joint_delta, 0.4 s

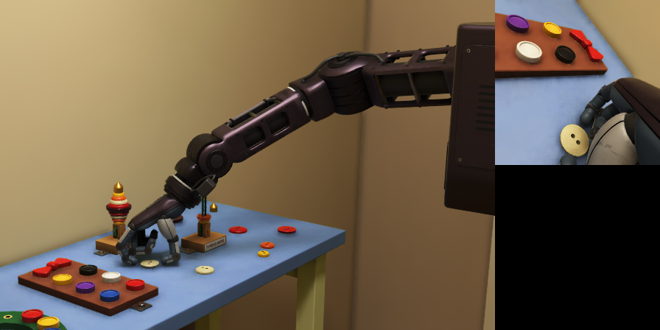R joints 85 12 -117 67 93 -25 22, 586 66 0, -11 14 -98, 78 62 0, 23, tips 14 15 91, 13 64 92, 5 36 62, -8 34 55, -18 33 50. Torso joints 529. Camera -170 938 424, 54 -82 -22, -83 -55 2

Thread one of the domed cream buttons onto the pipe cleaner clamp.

R500501499502498501502493t500505500i500495500m500500500r500500500l500500500
